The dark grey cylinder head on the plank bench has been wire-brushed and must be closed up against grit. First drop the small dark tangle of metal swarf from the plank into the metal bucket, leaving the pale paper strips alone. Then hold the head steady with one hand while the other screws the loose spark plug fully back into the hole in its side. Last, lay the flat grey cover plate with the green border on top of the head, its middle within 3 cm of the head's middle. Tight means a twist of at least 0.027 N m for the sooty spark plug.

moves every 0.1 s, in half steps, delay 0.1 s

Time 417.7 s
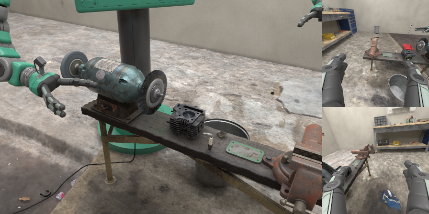C532 R440597410591518463462502408126t500425646i512574647m488574647e376528463 L656576510460530413409502542126t500575645i512426647m488426647e646507588

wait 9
L497502497t500499500i500501500m500501500
L480512489501502497500t500494500i500506500m500506500
L461524476505504496500t500488500i500512500m500512500
L439538462507508492500t500489500i500512500m500512500
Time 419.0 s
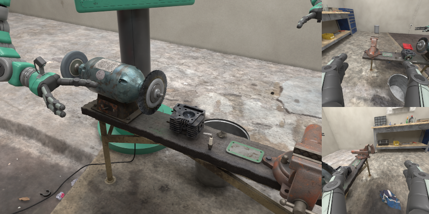C532 R440597410591518463462502408126t500425646i512574647m488574647e376528463 L652578508460532414410503543119t500569646i512433647m488433647e644507586

L425548455508510490500t500490500i500511500m500511500
L414552451508510490500t500493500i500511500m500511500
L415552449508510490500t500495500i500511500m500511500
L413552450509510491500t500495500i500511500m500511500
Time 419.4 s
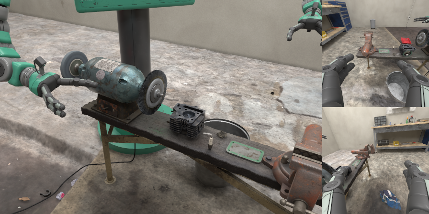C532 R440597410591518463462502408126t500425646i512574647m488574647e376528463 L637587500457538418413506549096t500559646i512445647m488445647e641507578

L416552451510510489500t500494500i500511497m500511497
L413552450510510489500t500492500i500511493m500511493
L413554450510510489500t500491499i500512487m500512487
L413552450510510489500t500491498i500511487m500511487
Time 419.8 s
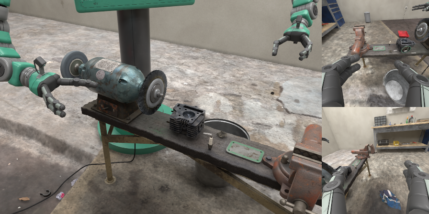C532 R440597410591518463462502408126t500425646i512574647m488574647e376528463 L617600488454547425418509556070t500550646i512462640m488462640e632509561

L413554450510510489500t500491494i500504493m500504493
L410554449508510490500t500491491i500502496m500502496
L413554450510510489500t500490487
L413552450510510489500t500496493
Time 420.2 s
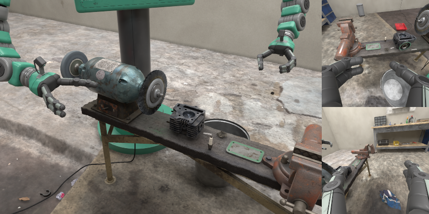C532 R440597410591518463462502408126t500425646i512574647m488574647e376528463 L599611478453555431423512563052t500537636i512468631m488468631e623513545

L415552449510510489500t500498495
L415552449508508490500t500499497
L415550449508508490500t500498499i500501499m500501499
L420552451510508489500t500497502i500504499m500504499
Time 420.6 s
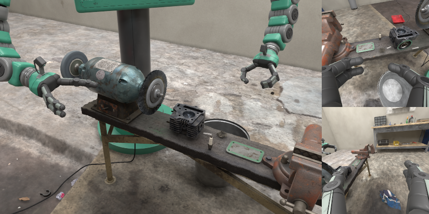C532 R440597410591518463462502408126t500425646i512574647m488574647e376528463 L582622467453563438428513568048t500534631i512468631m488468631e610518529

L426554455510508489500t500499499i500500499m500500499
L432554457510506489500t500499498i500499500m500499500
L439554458512504488500
L448552458512504488500
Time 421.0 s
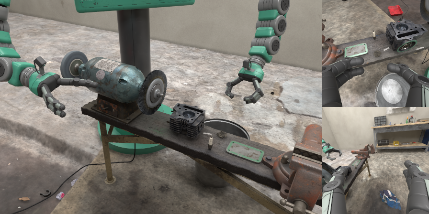C532 R440597410591518463462502408126t500425646i512574647m488574647e376528463 L568634458455571446433513573046t500532630i512469630m488469630e595523514

L453552460512502488500
L461554463512500488500
L467554467514500487500
L472550469512500488500
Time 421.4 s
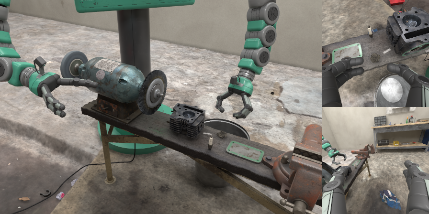C532 R440597410591518463462502408126t500425646i512574647m488574647e376528463 L559645451460579454435511575046t500532630i512469630m488469630e582530502

L478542471510498489500
L486524484
L495508494
hold
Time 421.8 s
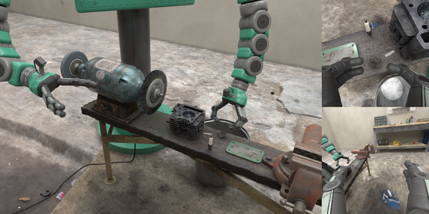C532 R440597410591518463462502408126t500425646i512574647m488574647e376528463 L556651447464583457435511575046t500532630i512469630m488469630e575533497

L500500500500500500500
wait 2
L495516494e502516495
L491530489
L491536491
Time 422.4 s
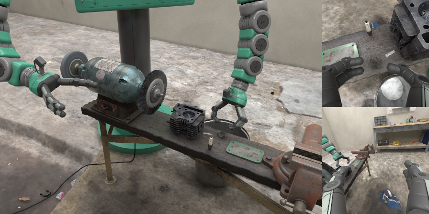C532 R440597410591518463462502408126t500425646i512574647m488574647e376528463 L556653446464583457435511575047t500532630i512469630m488469630e575536496

L495532494
L498528496
R500500500 L499522498500500500500
L500514500
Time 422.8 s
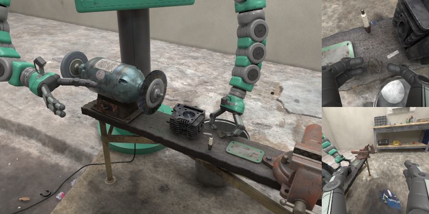C532 R440597410591518463462502408126t500425646i512574647m488574647e376528463 L555659445464583457435510575047t500532630i512469630m488469630e574542495

hold
hold
Lt500499500i500502500m500502501
L499506503499502498500t500493500i500508500m500508501
L499506503499504498500t500488500i500512500m500511501
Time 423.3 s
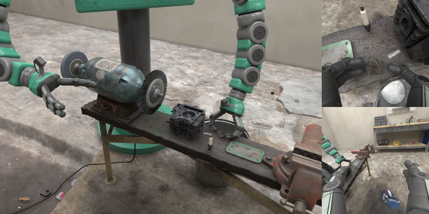C532 R440597410591518463462502408126t500425646i512574647m488574647e376528463 L555660445464583457435511575046t500532629i512470630m488469630e574542495

L499506503499504498500t500487500i500512500m500512500
L497506503497504499500t500491500i500505500m500512500
L495506504497504499500t500495500i500505500m500505501
L495506504499506498500t500506500i500501500m500500501
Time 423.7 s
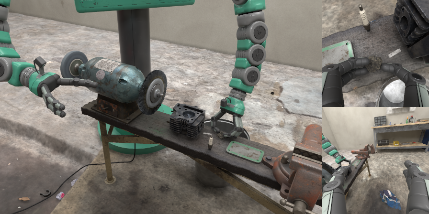C532 R440597410591518463462502408126t500425646i512574647m488574647e376528463 L555660445464583457438514577023t500520630i512480630m488478630e574542496

L496506502499506498500t500504499i500503499m500501500
hold
Lt500499499i500504499m500503500
Lt500498500m500503500
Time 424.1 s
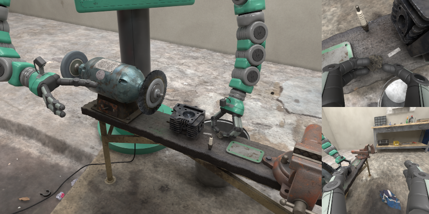C532 R440597410591518463462502408126t500425646i512574647m488574647e376528463 L555660445464583457440515579024t500522628i512483630m488479629e574542495

Li500503500
L497502503m500503500
L497494503i500503500
L498480505t500497499i500504499
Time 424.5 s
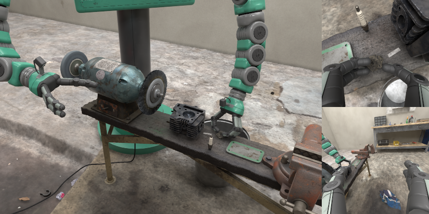C532 R440597410591518463462502408126t500425646i512574647m488574647e376528463 L555660445464583457440515579022t500522629i512483630m488481630e574542495

L505462515m500502500
L512450532500498500500m500503500
L524462557502496499500t500498500m500503500
L525484583504494500500t500499501i500497501m500501501
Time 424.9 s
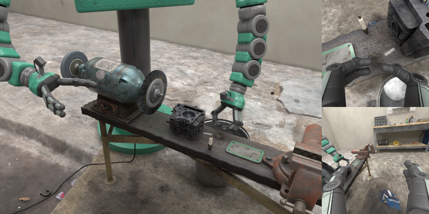C532 R440597410591518463462502408126t500425646i512574647m488574647e376528463 L556652449465583456439515578017t500519628i512487629m488484630e577533499

L531504596504492500500t500499501i500499501
L527522598504492500500t500499501i500497501
L526542591504492500500
L515534557
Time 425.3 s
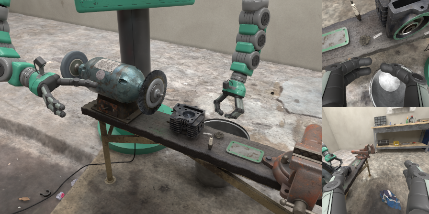C532 R440597410591518463462502408126t500425646i512574647m488574647e376528463 L562654468467584456435514575016t500518629i512485630m488484630e585534510

L505516524
hold
R502500499
R500500500 L499500498501496502500t500504500i500496500m500496500
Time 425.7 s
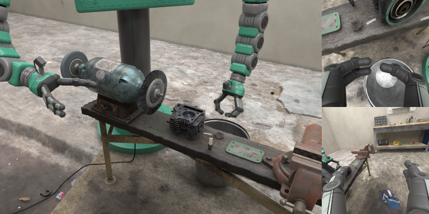C532 R440597410591518463462502408126t500425646i512574647m488574647e376528463 L563657473468584457434513574016t500518629i512484630m488484630e586536512

L498496492506486504500t500510501i500491500m500490500
L500492485514476507500t500514500i500486500m500485500
L500488476521464512500
L501486473525454515500
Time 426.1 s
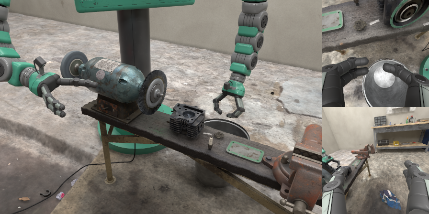C532 R440597410591518463462502408126t500425646i512574647m488574647e376528463 L563656471470586459425506566037t500528630i512474630m488473631e584533508

L499484470527450516500t500503500
L498484468527450516500
L499486470525454515500i500499500
L500486471523456516500
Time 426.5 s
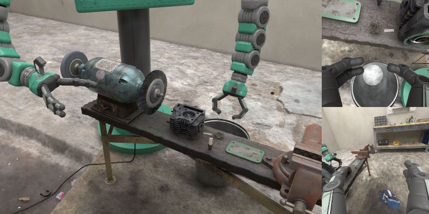C532 R440597410591518463462502408126t500425646i512574647m488574647e376528463 L563653465473590465408486536047t500533629i512469630m488469631e579528501

L503486472522456514500
L503486472524456513500
L499486474524456513500
L500486471524454513500
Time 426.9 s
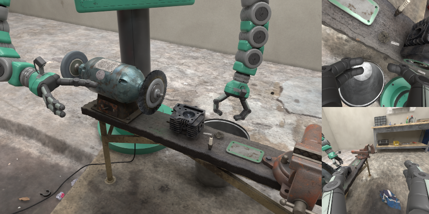C532 R440597410591518463462502408126t500425646i512574647m488574647e376528463 L563650460473592472404474504047t500533629i512469630m488469631e576525497

L497490469524454509500
L487500471524460500500
L475508470524466491500
L472512467524468485500e411506450
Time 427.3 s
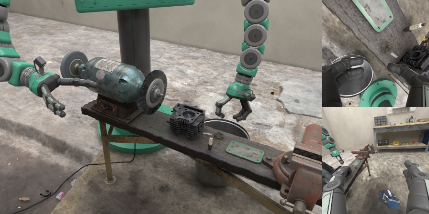C532 R440597410591518463462502408126t500425646i512574647m488574647e376528463 L562649455476595479408471475047t500533629i512469630m488469631e572524493

L470514468523470478500
L469518470526468475500
R500500500 L472516467525472473500
L479512474519476478500
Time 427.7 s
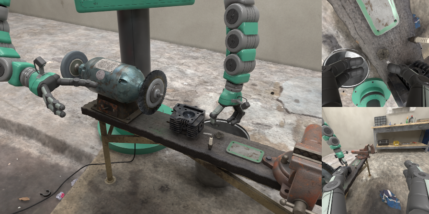C532 R440597410591518463462502408126t500425646i512574647m488574647e376528463 L556652448493600494414491450047t500533629i512469630m488469631e550529481

L485508483511486486500
R500500500 L493504494506494493500
L498500496501498497500
hold
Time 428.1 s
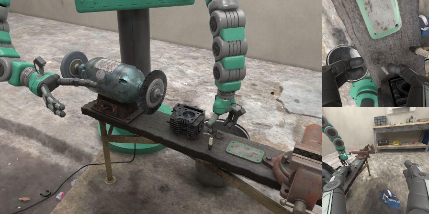C532 R440597410591518463462502408126t500425646i512574647m488574647e376528463 L554654445502600501418502443047t500533629i512469630m488469631e543532479

hold
L497510497
L493524494
L492530497
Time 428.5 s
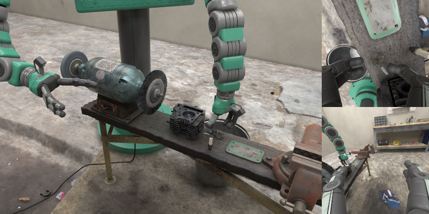C532 R440597410591518463462502408126t500425646i512574647m488574647e376528463 L553655445502600501418502443047t500533629i512469630m488469631e542534479

L494528501
L498524501
L500522500
L499514498
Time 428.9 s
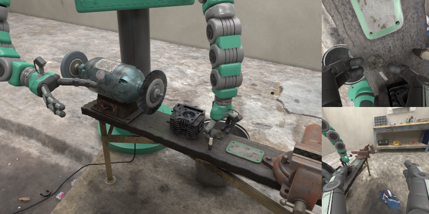C532 R440597410591518463462502408126t500425646i512574647m488574647e376528463 L552661444502600501418502443047t500533629i512469630m488469631e541540479

L499504498
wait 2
Lt500495501i500504500m500504500
Lt500489501i500509500m500509500
Lt500487501i500512501m500512501
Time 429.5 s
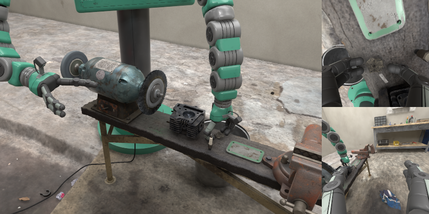C532 R440597410591518463462502408126t500425646i512574647m488574647e376528463 L552661444502600501418502443040t500528629i512472630m488472630e541540479

Li500511500m500511500
Lt500502500i500499500m500499500
Lt500501499i500500499m500498499
hold
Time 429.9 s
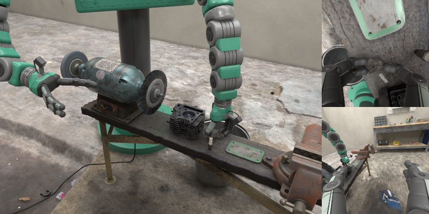C532 R440597410591518463462502408126t500425646i512574647m488574647e376528463 L552661444502600501418502443030t500524628i512476630m488477630e541540479

Lt500498499i500503499m500502499
hold
Lt500497500
hold
L500500500
L502492499
L502484499
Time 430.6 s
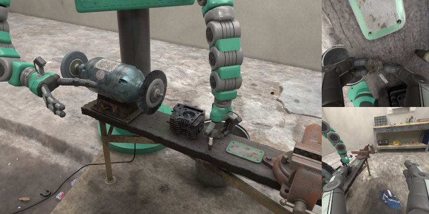C532 R440597410591518463462502408126t500425646i512574647m488574647e376528463 L552661444502600501418502443028t500523628i512477630m488478630e541540479

L501480497
L500480500
L498478501
L498480501
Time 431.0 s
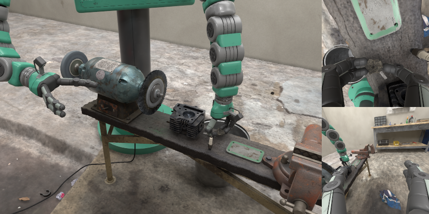C532 R440597410591518463462502408126t500425646i512574647m488574647e376528463 L553657444502600501418502443028t500523629i512477630m488478630e541535479

hold
L501496502
hold
L500500500
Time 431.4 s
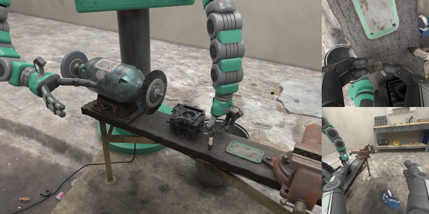C532 R440597410591518463462502408126t500425646i512574647m488574647e376528463 L553655444502600501418502443028t500523629i512477630m488478630e542533479

hold
hold
Le492502502
hold
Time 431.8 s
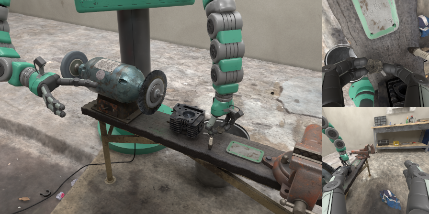C532 R440597410591518463462502408126t500425646i512574647m488574647e376528463 L552655444502600501418502443028t500523629i512477630m488478630e541534479

Le482506504
hold
Le480508505
Le481510507
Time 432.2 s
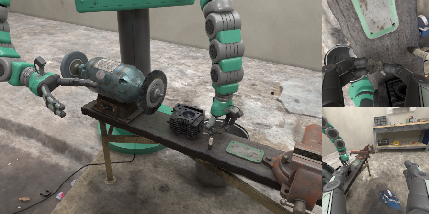C532 R440597410591518463462502408126t500425646i512574647m488574647e376528463 L553655444501600501418502443028t500523629i512477630m488478630e538535479

L502500504
L513498525497504499500
L526496547495510498500
L534494568494512496500
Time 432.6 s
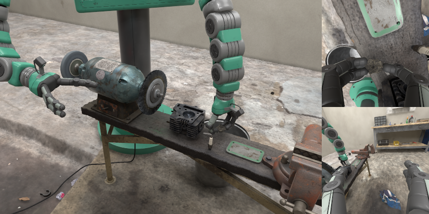C532 R440597410591518463462502408126t500425646i512574647m488574647e376528463 L555655449502600499416501445028t500523629i512477630m488478630e540533482

L540496578492514497500
L539504585492514497500
L536518587489512496500
L529532583486510493500
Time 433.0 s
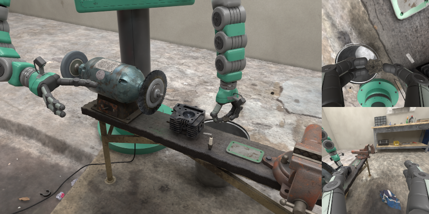C532 R440597410591518463462502408126t500425646i512574647m488574647e376528463 L562655463504600493412500453028t500523629i512477630m488478630e548527488

L524548581483506492500
L514564579483504492500
L514570573482502490500
L509576573482502490500e523576540
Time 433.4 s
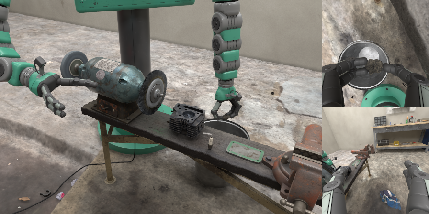C532 R440597410591518463462502408126t500425646i512574647m488574647e376528463 L567668482509598481410500457028t500523629i512477630m488478630e556537503

L509574568481500491500e523582536
L509576573482500490500e518590538
L509572567481500491500e507592539
L508560556483500492500
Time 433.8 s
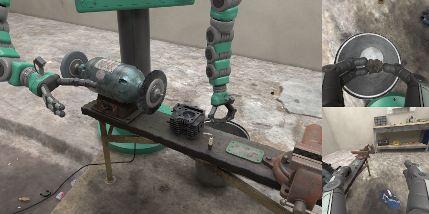C532 R440597410591518463462502408126t500425646i512574647m488574647e376528463 L568681493515594470410500457028t500523629i512477630m488478630e559550508

L505546544489500494500
L502524523
L501510511497500499500
L499500498498500501500
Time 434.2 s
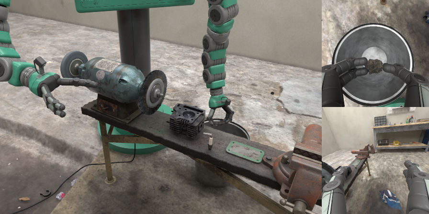C532 R440597410591518463462502408126t500425646i512574647m488574647e376528463 L569689501518591463410500457028t500523629i512477630m488478630e559563514

Lt500497499i500504499m500501501
hold
Lt500498499i500503500
Lt500502504i500496507m500494507
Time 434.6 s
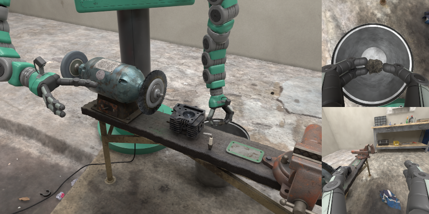C532 R440597410591518463462502408126t500425646i512574647m488574647e376528463 L569689501517591463410500457028t500523629i512477630m488478631e559563514

Lt500519516i500479516m500477516
Lt500538518i500465516m500464516
Lt500544511i500460509m500461509
hold
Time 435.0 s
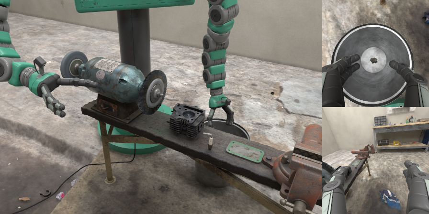C532 R440597410591518463462502408126t500425646i512574647m488574647e376528463 L569689501517591463410500457082t500549647i512450647m488449648e559563514

Lt500515499m500487499
Lt500508498i500492498m500492498
Lt500505499i500495499
Lm500496499
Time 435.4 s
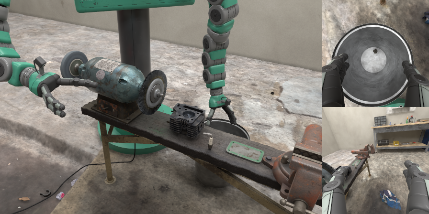C532 R440597410591518463462502408126t500425646i512574647m488574647e376528463 L569689501517591463410500457126t500574646i512428647m488428647e559563514

hold
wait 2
Rt500494497i500506497m500506497
Rt500485491i500516492m500516492
Rt500478484i500524486m500524486
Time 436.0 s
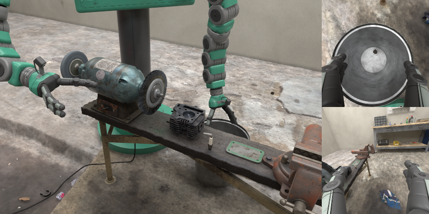C532 R440597410591518463462502408126t500422644i512577645m488577645e376528463 L569689501517591463410500457126t500575646i512426647m488426646e559563514

Rt500478483i500523485m500523485
Rt500486488i500515489m500515489
Ri500507494m500507494
hold
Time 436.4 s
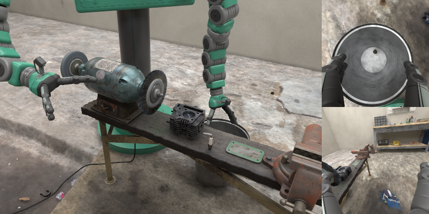C532 R440597410591518463462502408126t500399627i512601630m488601630e376528463 L569689501517591463410500457126t500575646i512426647m488426646e559563514

hold
R507500497501498502500t500503503i500496502m500496502 L503482492496508500500t500496500i500503500m500504500
R517502494500494504500t500509508i500490506m500490506 L508460483490516498500t500491500i500509500m500509500
R527504492499492507500t500512510i500488507m500488507 L511438475484524499500t500488500i500512500m500512500
